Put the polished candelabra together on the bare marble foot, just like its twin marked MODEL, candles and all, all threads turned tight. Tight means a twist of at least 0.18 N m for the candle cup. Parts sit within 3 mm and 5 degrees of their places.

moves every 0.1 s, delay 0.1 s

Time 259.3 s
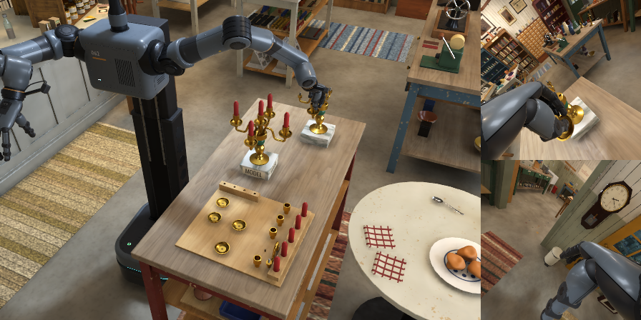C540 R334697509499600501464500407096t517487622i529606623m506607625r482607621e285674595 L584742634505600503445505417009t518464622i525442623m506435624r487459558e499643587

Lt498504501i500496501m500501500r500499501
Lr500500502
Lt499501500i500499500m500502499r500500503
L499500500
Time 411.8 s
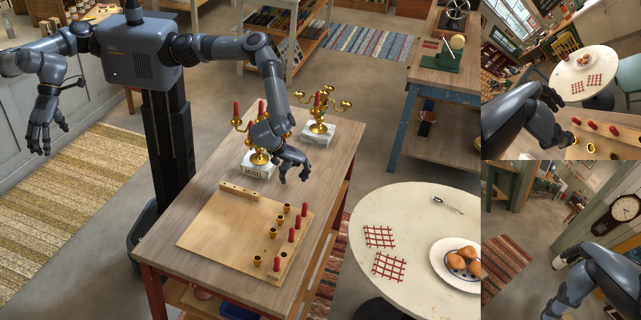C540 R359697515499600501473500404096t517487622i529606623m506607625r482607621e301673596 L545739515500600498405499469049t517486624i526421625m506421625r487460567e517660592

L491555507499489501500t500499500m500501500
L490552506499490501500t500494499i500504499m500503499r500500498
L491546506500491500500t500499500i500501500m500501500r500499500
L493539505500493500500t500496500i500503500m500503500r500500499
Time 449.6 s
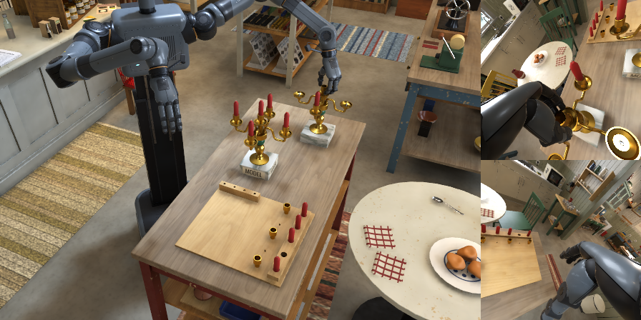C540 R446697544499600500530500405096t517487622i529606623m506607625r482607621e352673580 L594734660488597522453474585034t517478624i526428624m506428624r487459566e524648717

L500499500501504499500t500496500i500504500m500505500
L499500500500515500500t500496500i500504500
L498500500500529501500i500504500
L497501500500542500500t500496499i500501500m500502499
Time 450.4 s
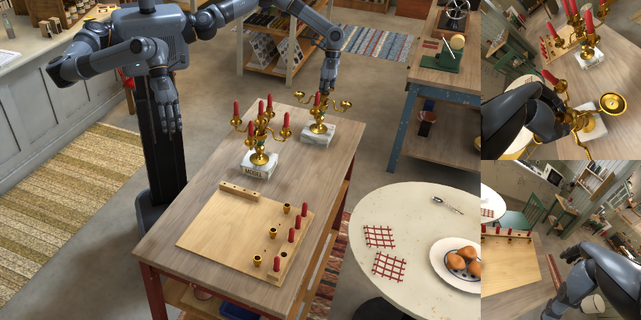C540 R446697544499600500530500405096t517487622i529606623m506607625r482607621e352673580 L594734661510596525529473592020t518471623i525434624m506435624r487459564e529653711

L497500502501553500500t500489498i500504500m500506499r500500497
L497500503501553500500t501487496i500506499m500507498
L498500503501554500500t501485496r500500497
L499500503501554500500t501485496i500505499m500506498
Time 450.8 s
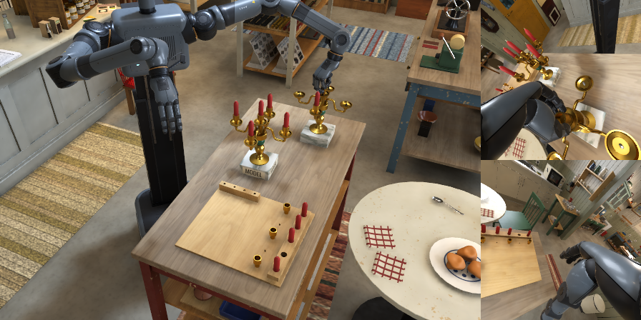C540 R445697544499600500530500405096t517487622i529606623m506607625r482607621e352673580 L594734661527596511586471542020t517472624i525435624m506436624r487459561e533658704

L500500503500553499500t501487496i500503499m500505498r500499497
L500500503500553499500t501488497m500504499
L500500503501554499500t501489497i500503499r500499498
L501500503501554499500r500499499
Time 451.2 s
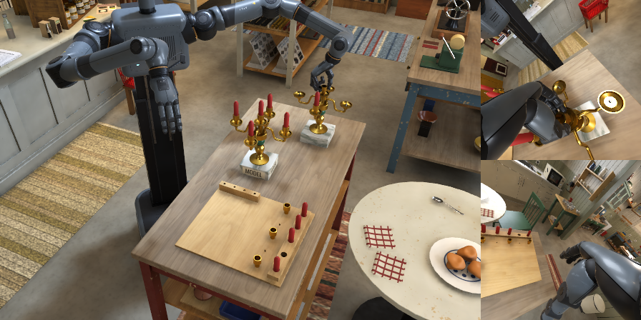C540 R445697544499600500530500405096t517487622i529606623m506607625r482607621e352673580 L594734661528595488589470466021t517472623i525435624m506436624r487458558e534659701

L502500503500554500500m500503499r500499499
L502499502500554500500
L502499502500554499500
L503500501500554499500
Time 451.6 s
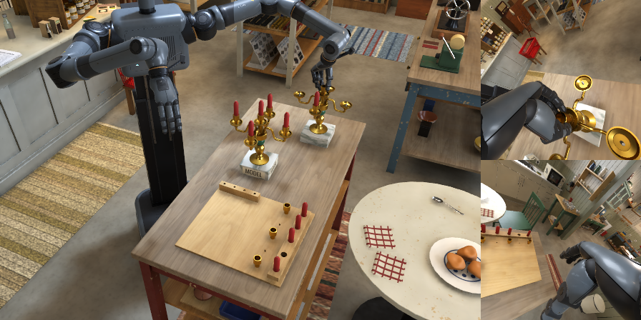C540 R445697544499600500530500405096t517487622i529606623m506607625r482607621e352673580 L594734661511595472535470411021t519473624i525434624m506436624r486457557e532656704

L502500500500553499500t497488497m500504499e491491517
L502499500500553499500t497487496
L501500499499554500500t496487497
L501500500499554500500t495488496m500505498
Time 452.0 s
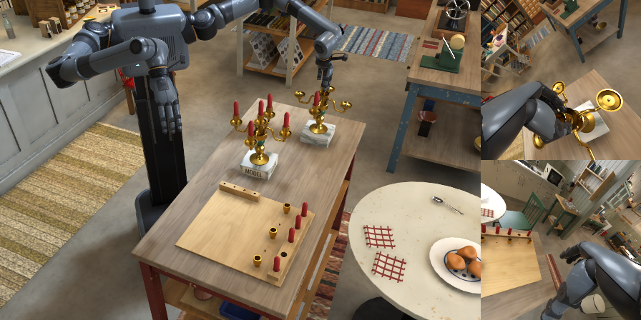C540 R445697544499600500530501405096t517487622i529606623m506607625r482607621e353673580 L594734660490596473459471413020t521471623i525435624m506436624r486457557e529652711

L501500499499554499500t494489497
L501500498499553499500e490497517
L501500498499551500500
L501500497498544500500i500506499m500502500
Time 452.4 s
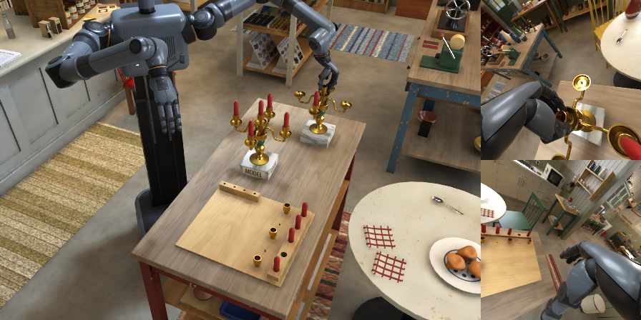C540 R445697544499600500530500405096t517487622i529606623m506607625r482607621e353673580 L594734661475596490409473470020t517472623i525433624m506437624r486457557e525650718

L501499498499535499500t498491498
L500499496499520499500t501490497
R499500499 L500499497499507500500t501491498m500500499
R499500499 L500499497t501492498i500506499m500499500
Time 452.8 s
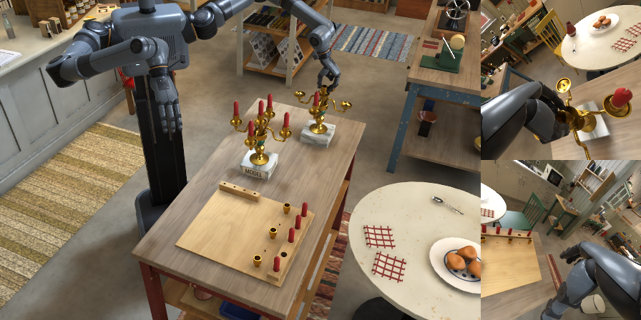C540 R446697544499600500530500405096t517487622i529606623m506607625r482607621e353673580 L594734661475597504405475518020t516471623i525432625m506438624r486457557e523650721

hold
Li500505499
Lm500501500
Lt501492498
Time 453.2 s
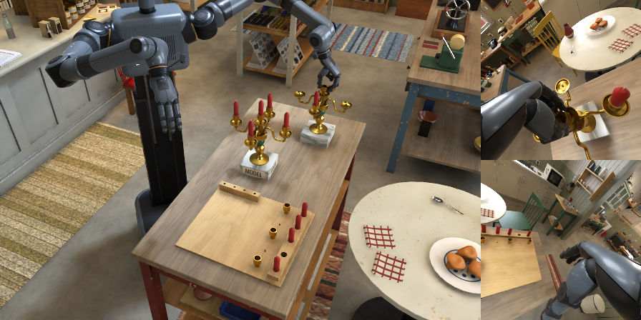C540 R445697544499600500530500405096t517487622i529606623m506607625r482607621e352673580 L594734661475597504405475520021t515472623i525433625m506436624r486457557e523650721

L500500499t501496500i500502500m500501500
R501501499 L500500499500499501500t501500500i500499500m500501500
Lt500501500m500499500
Lt500501500i500498500m500498500
L499500500500492498500t500502500i500497500m500497500
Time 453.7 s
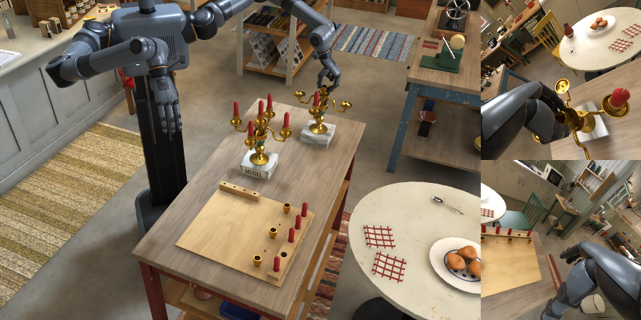C540 R445697544499600500530500405096t517487622i529606623m506607625r482607621e352673580 L594734660474597503405474519024t515474624i525432625m506435624r486457557e523650721

L499499501500481495500t500503500i500496500m500496500
L498499501500470493500t501504500m500494500r500501504
L498500501501460493500r500501505
L499501501502454493500r500501505
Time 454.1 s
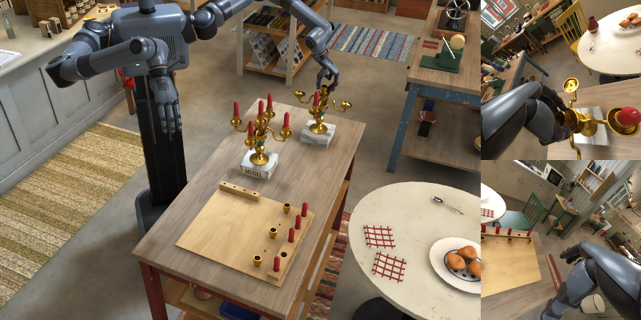C540 R445697544499600500530500405096t517487622i529606623m506607625r482607621e352673580 L594734660481598495403481486032t515477624i526429625m506430625r487458558e523648720

R500500500 L499501500504452494500t501500500r500501505
L499501500505452495500t501500500r500501505
L499500500506452495500r500501504
L499500500507455496500
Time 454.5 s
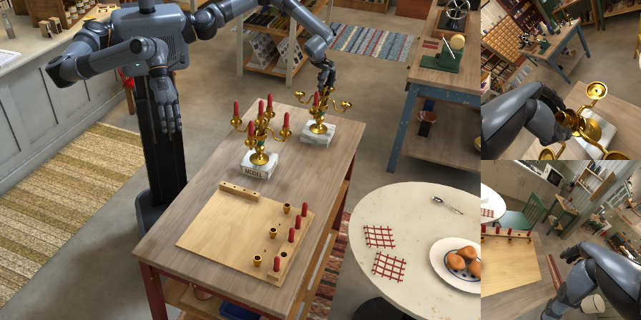C540 R445697544499600500530500405096t517487622i529606623m506607625r482607621e352673580 L594734660495599490435489425034t516478624i526428625m506428625r487459565e527650713

L499500499508460498500
L499501499506473499500
L499501499503488499500
hold
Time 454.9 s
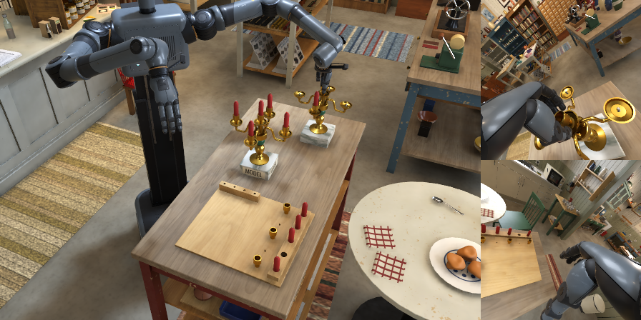C540 R446697544499600500530500405096t517487622i529606623m506607625r482607621e352673580 L594735660501600497479497402034t517478624i526428625m506428625r487460566e533657701

R499499501
hold
hold
L500500499500501501500t500496500i500503500m500503500
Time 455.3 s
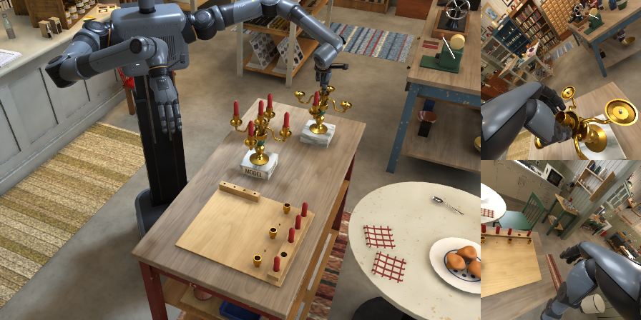C540 R445697544499600500530500405096t517487622i529606623m506607625r482607621e352673580 L594734661502600498480498402034t517478624i526428625m506428625r487460566e534658700

Lt500494500i500505500m500505500
L500500500500501500500m500505500
L500499500500503500500t500495500i500505500m500505500
L500499500500516500500t500499500i500501500m500501500
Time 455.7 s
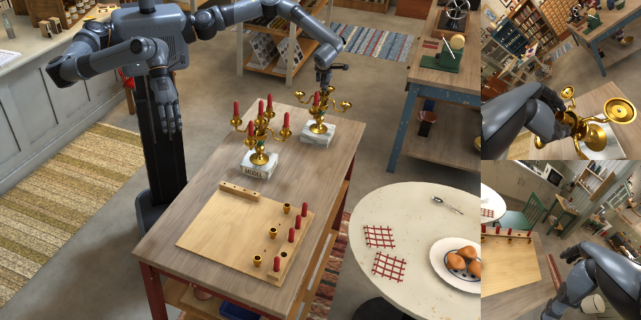C540 R445697544499600500530500405096t517487622i529606623m506607625r482607621e352673580 L594735660501600498478498402024t517473624i525433625m506433625r487460566e534658700

L499500500500530500500t501494498i500502499m500502499r500500499
L499500501500541500500t501489496i500505498m500504498r500500497
L499499501500547500500t501488496e483485532
L499499502500545500500t500485495i499507498m500507497r500500497
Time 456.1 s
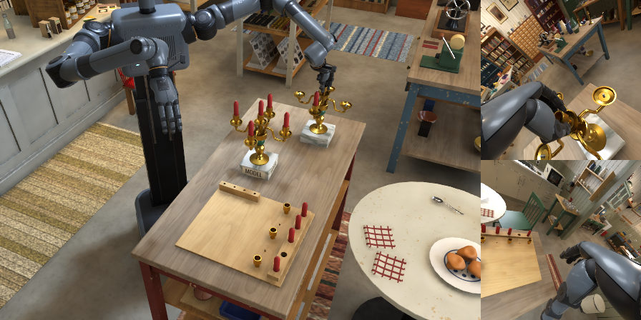C540 R445697544499600500530501405096t517487622i529606623m506607625r482607621e352673580 L594735660500600498435499424020t519471623i525435624m506434624r487460564e530653707

L499499502499538500500t499483495i499507498m500508497r500500497
L499499501499522499500t499483495i499509498
Lt497483495m500509497r500500497
L500499502500501500500t496484495r500500497
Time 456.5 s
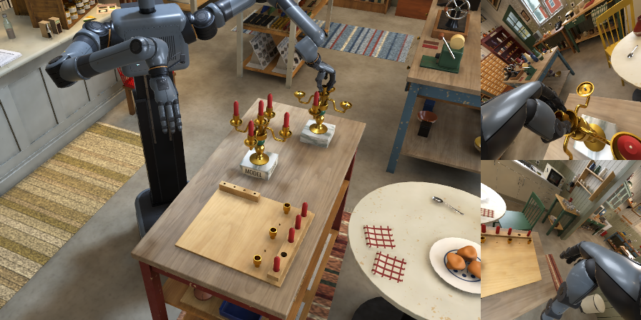C540 R445697544499600500530500405096t517487622i529606623m506607625r482607621e352673580 L593734660501600498408500460017t521469623i525436624m506435624r487460561e524649718

Lt495485495m500508497
Lt495486495i500507498r500499498
L500499502t496490497i500505499m500505498
L500500501500500500500t499497499i500502499m500502499r500500501
L500500500t501500500i500499500m500499500
Lt500501500m500499500
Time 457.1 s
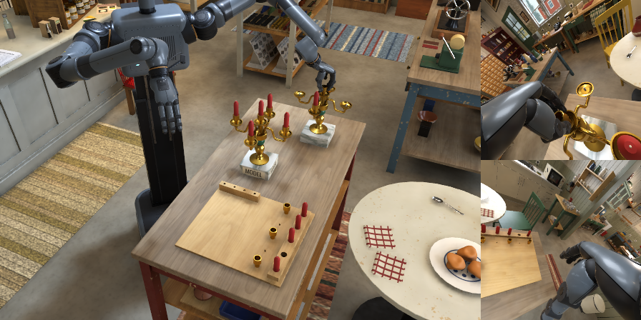C540 R445697544499600500530500405096t517487622i529606623m506607625r482607621e352673580 L593734659501600498408500461018t520469623i525436624m506434624r487459558e524649718

L499499500t500502500i500498500m500498500
Lt499502500i500497500m500498500
L500497500t499507500i501494500m500494500r500500501
L500490500t498509500i501491500m500492500r500501504
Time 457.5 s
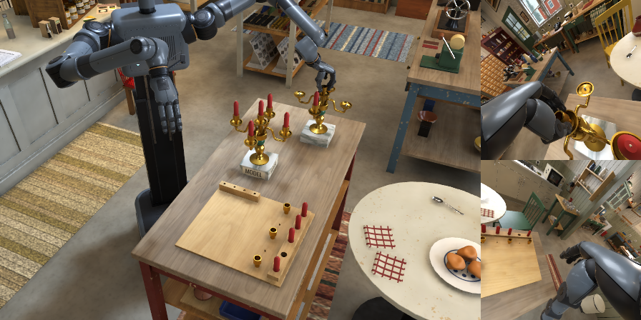C540 R446697544499600500530500405096t517487622i529606623m506607625r482607621e353673580 L593734660501600498408500461023t521472623i525433624m506432624r487459559e524649718

L500483499t497508500m500494500r500500505
L501476492500497500500t497505500r500500505
L502472482500493500500r500500504
L505477467501487501500i500500501
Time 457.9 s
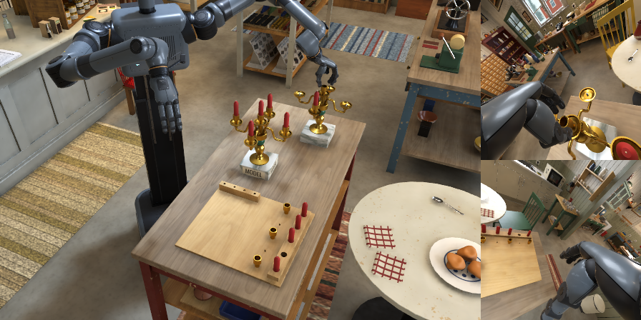C540 R445697544499600500530500405096t517487622i529606623m506607625r482607621e353673580 L594726657501600498409500458039t518481623i526425624m506425624r487460565e523648719

L508486456501482501500t499501501m500500501
R500501498 L508493454500482500500
R501501498 L506496460500485499500
L504497470501490499500
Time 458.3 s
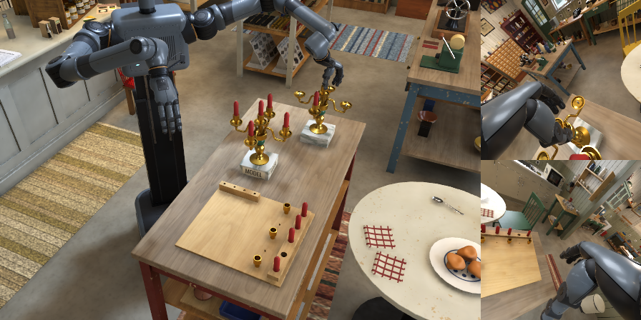C540 R445697543499600500530500405096t517487622i529606623m506607625r482607621e352673580 L596720639500600498422498437041t517482624i526425625m506425625r487460566e532654703

L502498479500494500500
L500499490
R499499502 L500500498
hold
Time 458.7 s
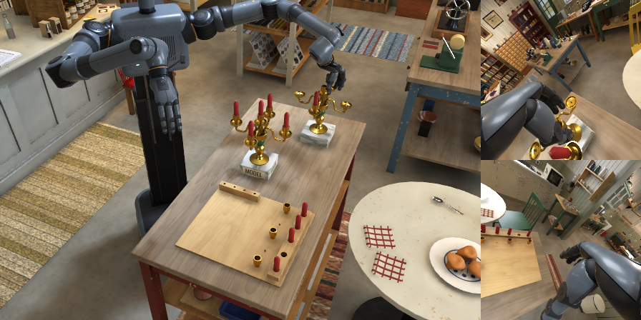C540 R445697544499600500530500405096t517487622i529606623m506607625r482607621e352673580 L597719632500600498428498431041t517482624i526425625m506425625r487460566e535658692

R500500500
hold
hold
B501500497
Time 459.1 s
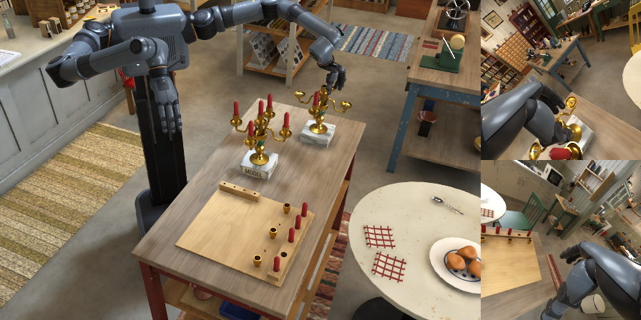C540 R445697544499600500530500405096t517487622i529606623m506607625r482607621e352673580 L597719632500600498428498431041t517482624i526425625m506425625r487460566e535658692

B505500487
B509500473
R498501497 L499500496 B514499458
L498500494 B519499446
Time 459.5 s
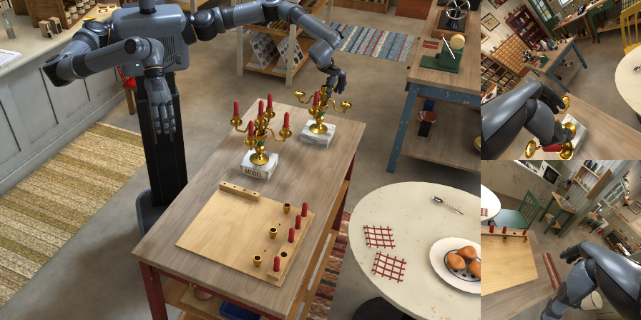C540 R439697540499600500525500403096t517487622i529606623m506607625r482607621e349673580 L595719621500600497424498435041t517482624i526425625m506425625r487460566e535658686

L497499494 B522499437
L498499496 B524498431
B526498426
R498499502 B527498426
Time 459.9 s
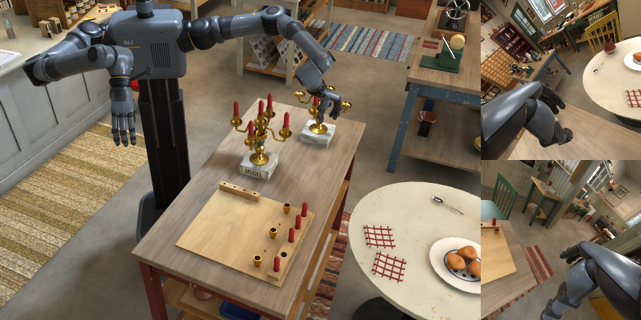C540 R411697526499600500506501400096t517487622i529606623m506607625r482607621e332673583 L579720573499600498413498451041t517482624i526425625m506425625r487460566e534658653

B527498428
R499500500 B525498430
B523498437
B520499446
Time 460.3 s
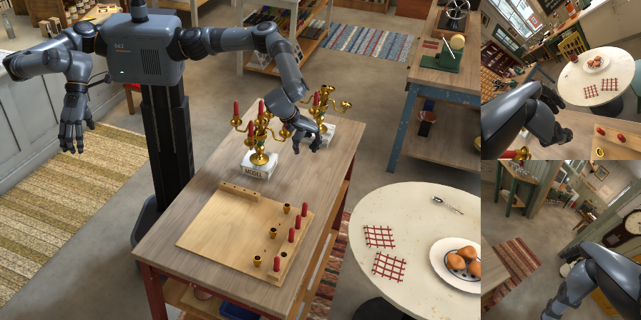C540 R377698517499600501484501401096t517487622i529606623m506607625r482607621e312673591 L552720527499600498404499471041t517482624i526425625m506425625r487460566e525658614

B516499458
R503498503 L502499504 B511499471
B506499484
R504498502 L504500504
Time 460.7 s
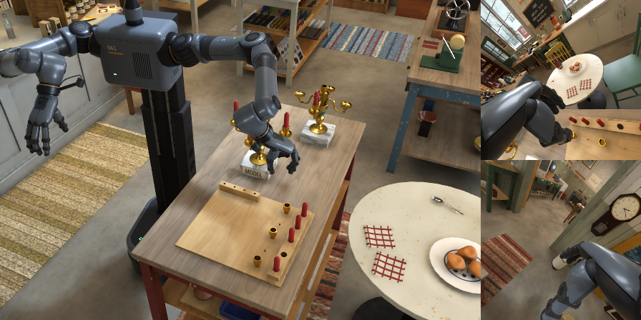C540 R358698516500600501473501404096t517487622i529606623m506607625r482607621e301673597 L533719505499600499402499482041t517482624i526425625m506425625r487460566e515658591

L504500503
L502500502500500500500
L500500500
R498501499
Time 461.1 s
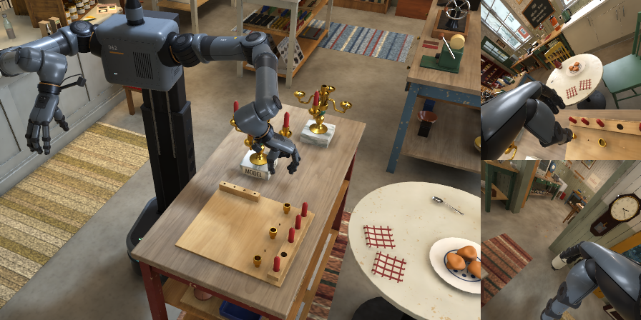C540 R359697516499600501473500404096t517487622i529606623m506607625r482607621e301673597 L534719506499600498402499482041t517482624i526425625m506425625r487460566e515658590

hold
hold
hold
hold
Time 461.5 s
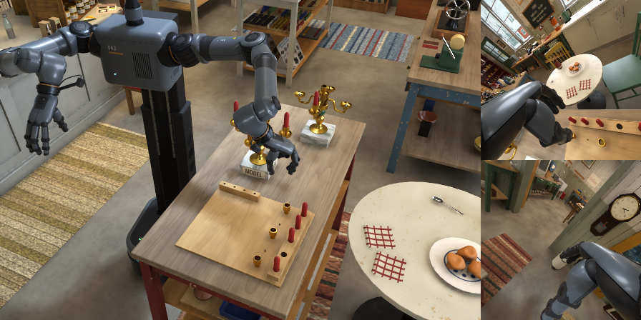C540 R358697516499600501473500404096t517487622i529606623m506607625r482607621e301673597 L533719506499600499402499482041t517482624i526425625m506425625r487460566e515658590

hold
L499507500 B500500500
L499515500
L498525500500499500500
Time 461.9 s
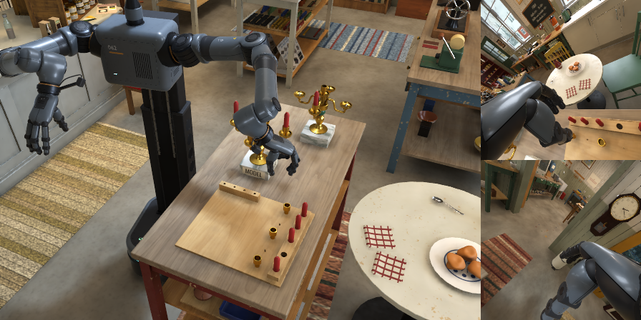C540 R359697516499600501472500404096t517487622i529606623m506607625r482607621e301673597 L533722506499600499402499482041t517482624i526425625m506425625r487460566e515658590

L498534499500498500500
L498544499500497500500
L498550499499497500500
L497555499499497500500
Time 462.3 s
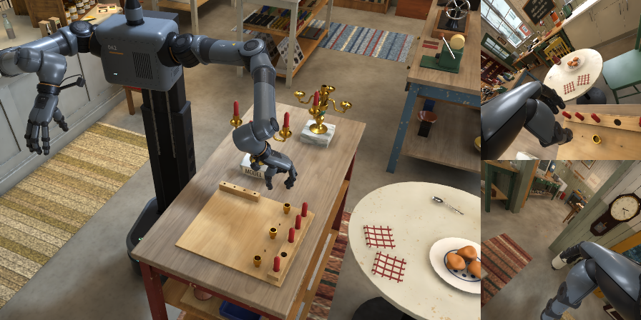C540 R359697516499600501472500404096t517487622i529606623m506607625r482607621e301673597 L533738505499600499402499479041t517482624i526425625m506425625r487460566e514663586

L497555499500496500500
L497552500500496500500
L497548500499497500500
L498542500499498500500
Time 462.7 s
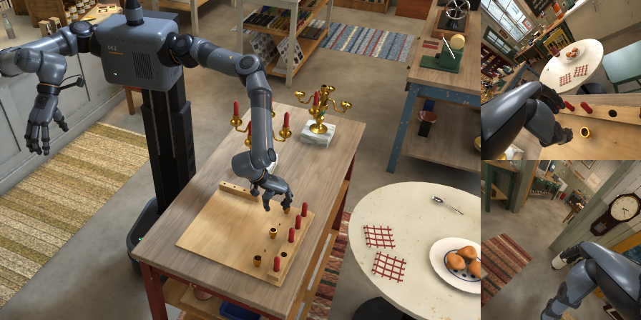C540 R359697516499600501472500404096t517487622i529606623m506607625r482607621e301673597 L531762505499600499404499473041t516482624i526425625m506425625r487460566e510673579

L498535500499498500500
L498529500
L499523500500499500500
L499516500
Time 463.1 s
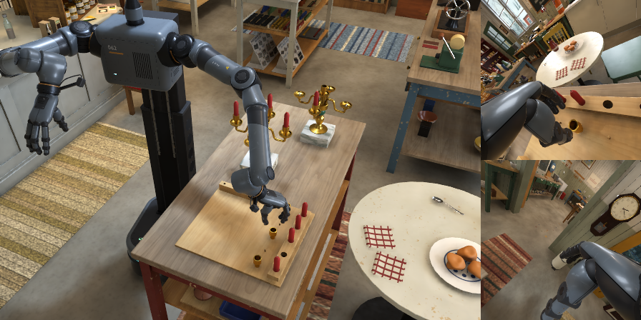C540 R359697516499600501473500404096t517487622i529606623m506607625r482607621e301673597 L531777505499600498404498471041t516482624i526425625m506425625r487460566e506682575

L499511500
hold
L500501500
hold
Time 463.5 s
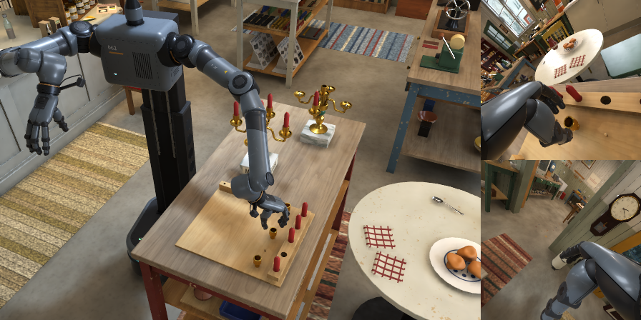C540 R359697516499600501473500404096t517487622i529606623m506607625r482607621e301673597 L530781505499600498404498471041t516482624i526425625m506425625r487460566e504686574

hold
L500506500
L500512500
L499516500
L500517499499500499500
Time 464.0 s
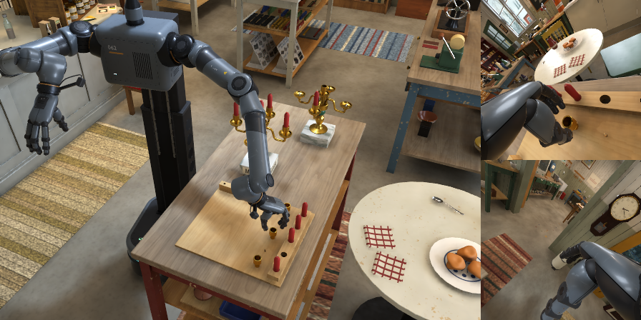C540 R359697516499600501473500404096t517487622i529606623m506607625r482607621e301673597 L531784505499600498404498471041t516482624i526425625m506425625r487460566e503688573

L500514500
L500509501
L500504500500500500500
L500501500
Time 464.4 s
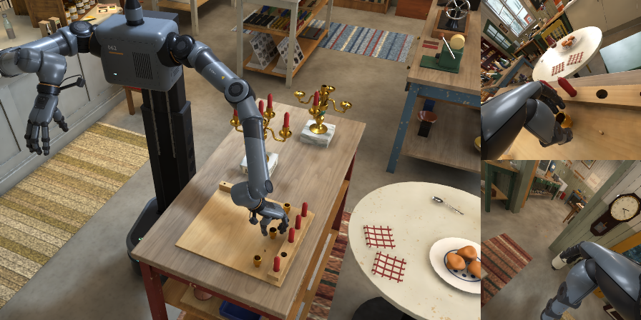C540 R359697516499600501473500404096t517487622i529606623m506607625r482607621e301673597 L531790504500600497404499470041t516482624i526425625m506425625r487460566e501692572

hold
hold
Lt500496500i500504500m500504500
Lt500494500i499506500m500506500
Lt500494500i499506500
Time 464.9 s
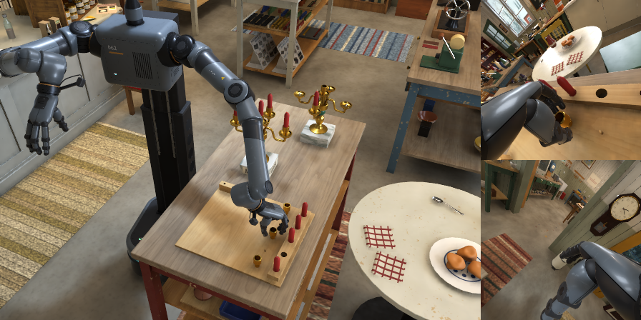C540 R359697516499600501472500404096t517487622i529606623m506607625r482607621e301673597 L531790504500600497404499470037t517480624i526427625m506427625r487460566e501692572

Lt500494500i499507500m500506500
Lt500494500i499507500m500506500
Lt500495500i499507500m500506500
Lt500494499i499507499m500506499
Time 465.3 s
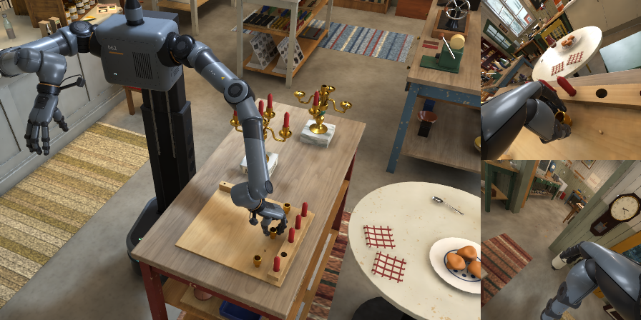C540 R359697516499600501472500404096t517487622i529606623m506607625r482607621e301673597 L531790504500600497404499470022t517473624i525435625m506434625r487460566e501692572

Lt500498499i500503499m500502499
Lt501491497i500505498m500504498r500500499
Lt502483495i499508497m500506497r500500497
L500499500t502479494i499510497m500508497
